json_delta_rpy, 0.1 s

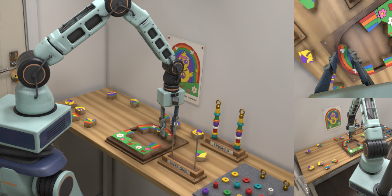R 379 -392 43, -1 0 -100, -70 71 0, 35. Base. Camera -1116 -807 848, 87 30 -39, 34 -94 4

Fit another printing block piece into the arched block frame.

{"arm": {"position": {"x": 0.1, "y": 0.3, "z": 0.0}, "grip": 0.33}}
